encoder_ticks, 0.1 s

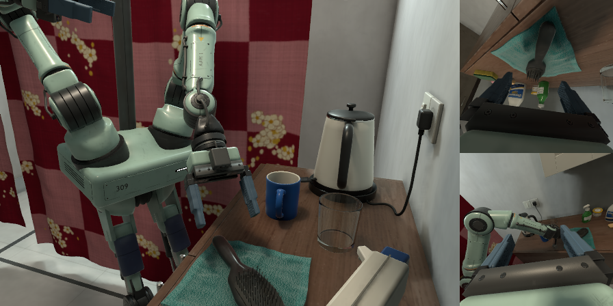R joints 8 -51 -8 129 46 63 111, 195 -182 454, 69 66 -28, 65 -74 -17, 94. L joints -44 45 -16 100 -97 14 101, 497 -113 100, 64 -24 -73, 34 94 -1, 94. Torso joints 328. Camera 889 -477 400, -69 65 -32, 68 73 0
2135,1465,1957,3511,2575,2763,3308,94,1544,2565,1865,3191,943,2206,3192,94,328

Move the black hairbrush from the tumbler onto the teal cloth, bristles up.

2135,1465,1957,3511,2574,2763,3308,94,1532,2530,1866,3205,1034,2214,3099,94,328
